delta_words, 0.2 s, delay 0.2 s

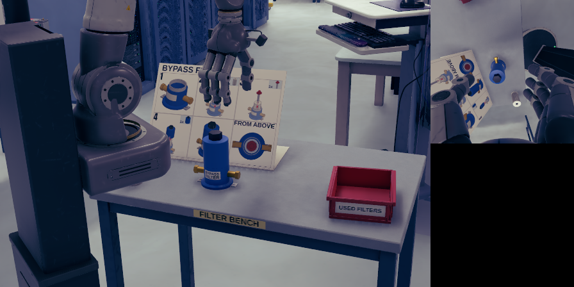R 25 475 1557, -1 100 -1, -59 -1 -81, 110, tips 0 -72 176, 30 61 178, 0 61 178, -30 61 178. Base. Camera 768, -1 37 93, 100 3 0

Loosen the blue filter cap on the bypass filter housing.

R left 17 down 35 away 21 ccw 8 close 18t500510499i500494500m500494500r500494500 B500500500
